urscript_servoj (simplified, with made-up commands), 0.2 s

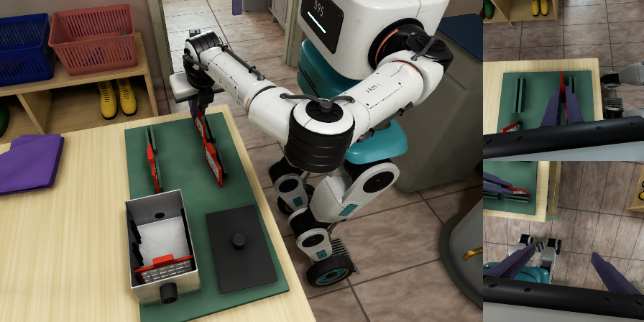R joints -10 135 44 121 -39 86 -128, 300 -221 274, 0 0 -100, 0 -100 0, 128. L joints 96 32 -95 105 99 -62 -10, 447 2 92, 6 -42 -90, -99 -15 0, 11. Torso joints 348. Base. Camera 513 690 669, -17 -64 -75, -97 26 1
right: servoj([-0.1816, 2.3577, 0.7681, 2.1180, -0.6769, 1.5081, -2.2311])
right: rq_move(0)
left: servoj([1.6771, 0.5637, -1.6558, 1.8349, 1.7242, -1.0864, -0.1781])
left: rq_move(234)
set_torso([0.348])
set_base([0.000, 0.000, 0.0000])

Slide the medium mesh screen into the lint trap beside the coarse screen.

left: rq_move(255)
set_base([0.000, 0.000, 0.0001])
